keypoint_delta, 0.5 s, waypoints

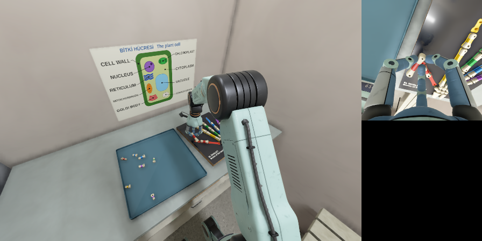R 81 569 557, 2 100 0, 88 -2 48, 14, tips 0 -17 146, 15 8 146, -10 5 144. Base. Camera 646, 0 64 77, 100 0 0

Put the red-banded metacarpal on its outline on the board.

R579507483525499501478499507t500507497i495494497m500498499
